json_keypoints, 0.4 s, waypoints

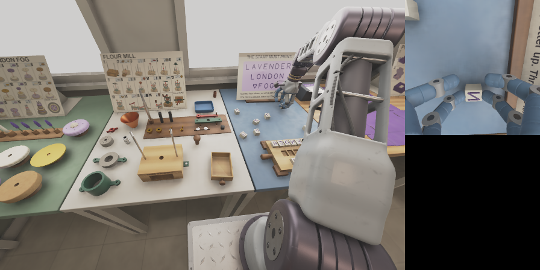R 944 -348 26, 0 0 -100, 100 -5 0, 33, tips 18 -25 131, 18 24 131, -18 22 147, -18 -19 147. Base. Camera 322 182 489, 67 -7 -73, -10 -99 0
{"arm": {"points": [944.7, -348.2, 146.1, 918.0, -346.6, 26.2, 970.9, -349.5, 26.0], "thumb": [18.4, -24.7, 130.5], "index": [18.4, 24.3, 130.6], "middle": [-18.4, 21.8, 147.2], "ring": [-18.4, -18.9, 147.3]}, "base": [0.0, 0.0, 0.000]}

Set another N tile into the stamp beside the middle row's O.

{"arm": {"points": [944.7, -348.1, 158.1, 917.8, -346.9, 38.1, 971.1, -349.3, 38.0], "thumb": [18.4, -24.8, 130.5], "index": [18.4, 24.9, 131.0], "middle": [-18.4, 15.8, 146.1], "ring": [-18.4, -12.0, 145.3]}, "base": [0.0, -0.6, 0.000]}
